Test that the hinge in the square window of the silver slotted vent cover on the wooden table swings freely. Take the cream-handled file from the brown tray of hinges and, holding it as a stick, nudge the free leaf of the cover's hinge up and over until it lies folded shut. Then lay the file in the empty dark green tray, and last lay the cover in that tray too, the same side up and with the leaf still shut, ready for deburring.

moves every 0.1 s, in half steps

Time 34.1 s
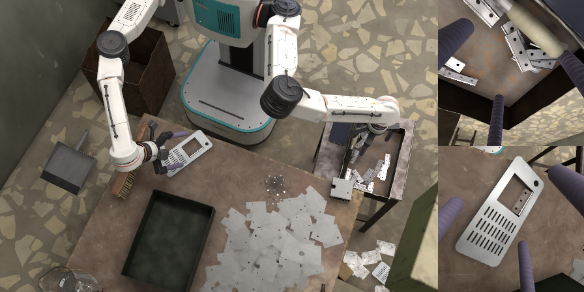C568 R435885404552575541559434546116e384836475 L612924421501600499453501588116e523820417

L519480477490514495500e502500500
L519484477486514495500
L515488481484510495500
L515488483484510493500
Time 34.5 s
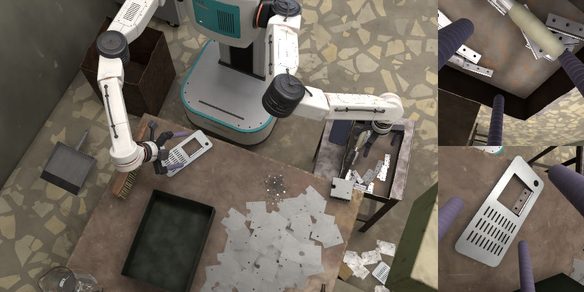C568 R435885404552575541559434546116e384836475 L616922417504600491462510592116e524818417

L513486483484510493500
L513486483482510493500
L513486483480510493500
L511486483478510495500e516488503
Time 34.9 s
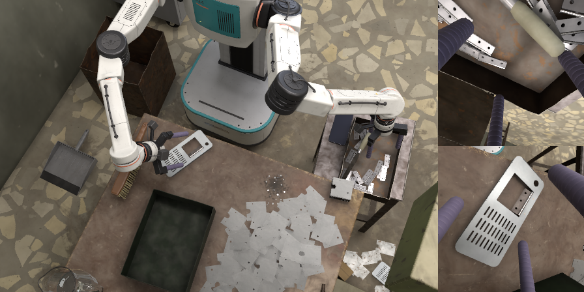C568 R435885404552575541559434546116e384836475 L620919413508597476472525593116e527815418

L511488485478510495500
L511490485480510495500
L511490485480510495500
L509490485478510495500
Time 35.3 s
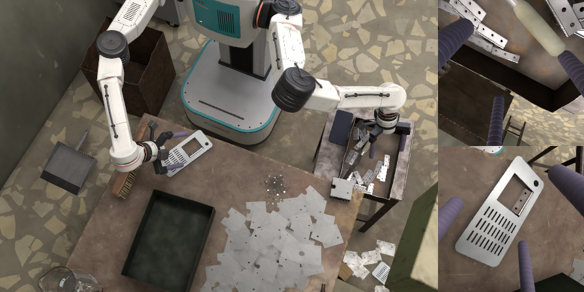C568 R435885404552575541559434546116e384836475 L622917410508592461481540590116e532812419

L509492487478510495500
L509498485476510495500e538496504
L509506485476510497500
L507512488482508499500
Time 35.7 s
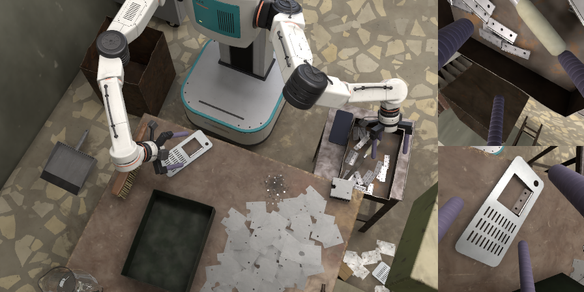C568 R435885404552575541559434546116e384836475 L625918407507584447490554584116e540810420

L505514490486506499500
L502512492492504500500
L498510494
hold
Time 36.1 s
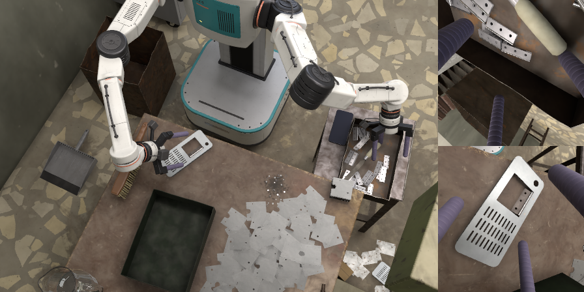C568 R435885404552575541559434546116e384836475 L626921406506582444492557582116e545811420

L496500498498500500500
hold
L498498500
L498498502498500502483
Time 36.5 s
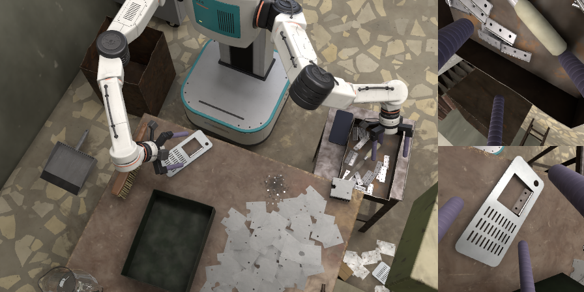C568 R435885404552575541559434546116e384836475 L626921406506582444493557582116e545812420

L495498516504502502500
L492498531512506499461
L480498533520510499500e467518490
L470500532526512500479e451522487
